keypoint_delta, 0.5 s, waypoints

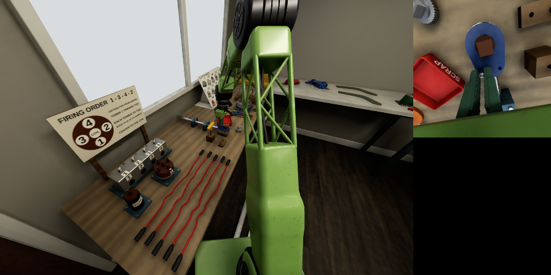R 99 552 793, 0 100 0, -46 0 -89, 9. Base. Head -4 40. Camera 605, 0 64 77, 100 0 0

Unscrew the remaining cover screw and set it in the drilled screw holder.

R500500500487500499513500501 B500500500
